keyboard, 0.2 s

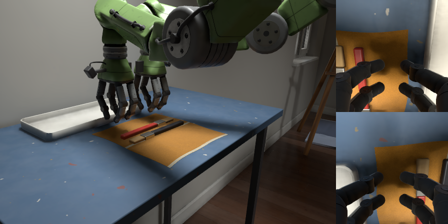R -46 242 829, 1 100 -1, 77 -1 -64, 22, tips 18 -19 147, 18 19 146, -18 18 147, -18 -18 147. L -127 242 730, 1 100 0, -76 1 65, 21, tips 18 18 147, 18 -18 147, -18 -18 147, -18 18 147. Base. Camera 1148, 1 30 95, 100 -3 0

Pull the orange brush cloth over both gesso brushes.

R> f19 z6 thumb 0 -3 0 index 0 3 0 middle 0 4 0 ring 0 -5 0 L> a1 f19 z7 thumb 0 3 0 index 0 -4 0 middle 0 -4 0 ring 0 4 0
